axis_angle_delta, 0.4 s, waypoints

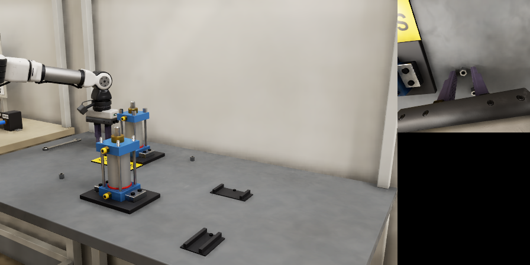R 843 154 27, 0 1 -100, -13 99 1, 30. Base. Camera -179 -897 430, 82 52 -25, 53 -85 0

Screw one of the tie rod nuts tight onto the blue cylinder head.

position: 0.0 -0.1 -1.8; rotation: 0.02 0.02 1.00 0.9
base: 0.0 0.0 0.0
